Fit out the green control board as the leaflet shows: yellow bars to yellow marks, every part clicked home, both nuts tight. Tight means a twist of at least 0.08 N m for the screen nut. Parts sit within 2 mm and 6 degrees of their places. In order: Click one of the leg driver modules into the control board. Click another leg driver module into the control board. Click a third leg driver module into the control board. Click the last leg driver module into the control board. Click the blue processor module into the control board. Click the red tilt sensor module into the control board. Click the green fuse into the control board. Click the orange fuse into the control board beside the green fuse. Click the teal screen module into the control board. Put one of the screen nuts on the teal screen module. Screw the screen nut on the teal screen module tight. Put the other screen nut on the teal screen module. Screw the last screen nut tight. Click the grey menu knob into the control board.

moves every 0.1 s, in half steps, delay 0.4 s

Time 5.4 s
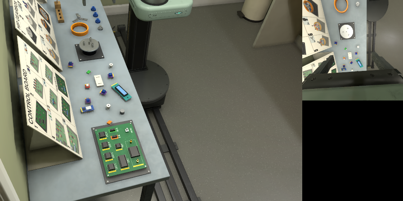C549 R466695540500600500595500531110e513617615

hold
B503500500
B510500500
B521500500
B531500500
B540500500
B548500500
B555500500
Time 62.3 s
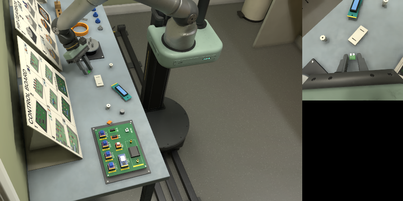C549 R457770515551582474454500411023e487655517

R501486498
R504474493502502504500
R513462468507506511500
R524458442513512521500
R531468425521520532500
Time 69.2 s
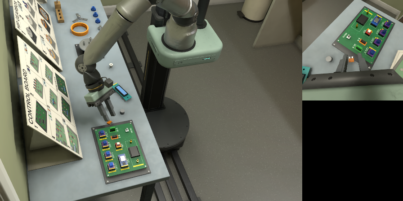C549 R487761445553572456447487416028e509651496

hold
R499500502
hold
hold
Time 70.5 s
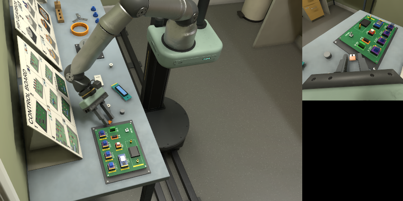C549 R486768446563561453448488415028e501661495

hold
hold
hold
R500494500502502501500
R500484500502502504500
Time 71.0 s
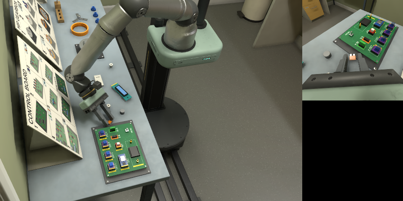C549 R486769446563561453448488415018e501661495

R501474498509506517500
R503470495519516531500
R506468490530522545500
R505472487539526552500
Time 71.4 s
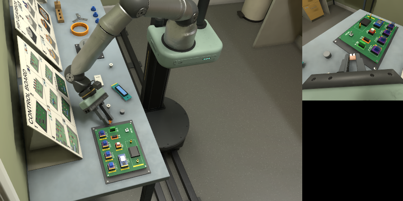C549 R486768446562562453448488416018e502659495

R506474481546528553500
R507480476548530550500
R508486470551532547500
R510492466553532544500e654566419
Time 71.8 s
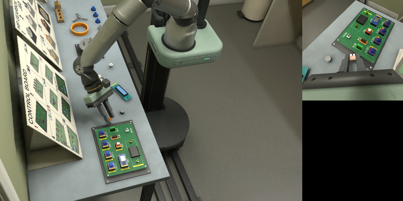C549 R487761444532586462439488422018e523643494

R512496463557534541500e639606413
R511498465559534538500e601632419
R509502468561534534500
R509508468561534530500
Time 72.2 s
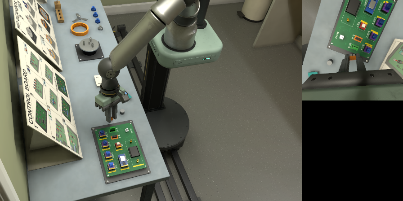C549 R489757438494600495425493434018e554647481

R508514470558532524500
R507520476550530517500
R506524485538524510500
R506526494522512506500
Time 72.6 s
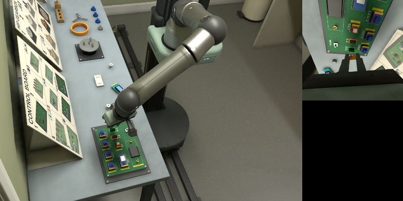C549 R491757431476590536413497451018e567677466

R503522499511504501500
R502512501
R499504502500502500500
hold
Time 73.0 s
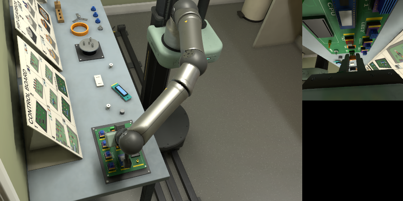C549 R492760426477570567405500467018e553699461

hold
R497504501
R497506501
R500508500
